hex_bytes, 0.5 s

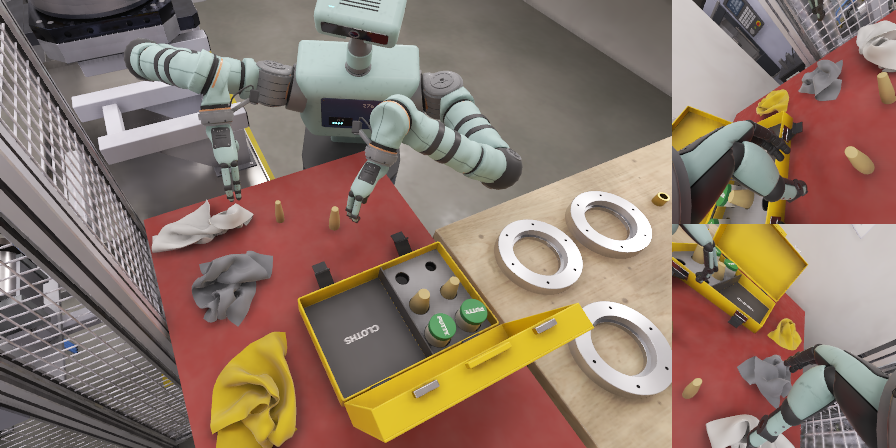R -193 610 561, 0 100 1, 17 0 -98, 81, tips 13 -10 103, 18 89 104, 3 90 105. L 69 664 532, 0 100 0, 47 0 88, 38, tips 12 -14 105, 17 -65 106, 3 -64 105. Base. Camera 792, 2 81 59, 100 -3 0

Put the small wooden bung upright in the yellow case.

7FC7FD800800800800000800800800800800800800800800AF08739207F7801846869800800800800800800800800800800800800
